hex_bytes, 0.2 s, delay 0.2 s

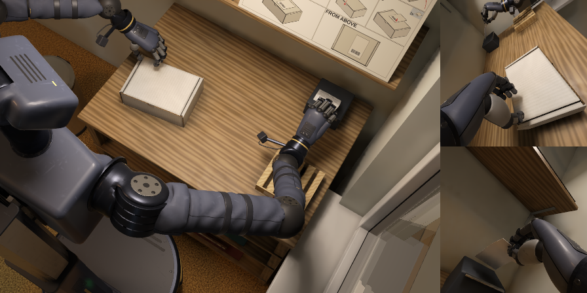R 344 1286 721, 57 37 73, 20 -93 32, 0, tips 15 43 123, 21 54 125, 4 54 125, -12 50 120, -27 52 109. L -185 1326 897, 0 100 -1, -96 0 30, 40, tips 15 -19 124, 21 -74 125, 4 -74 125, -12 -75 122, -28 -77 109. Base. Camera 2228, 3 91 41, 100 -3 0

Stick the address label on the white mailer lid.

9F57C170E80182B7EFFFF800800800800800800800800800800800800800800800800800800800800800969800800800800800800800800800800800800800800800800800800
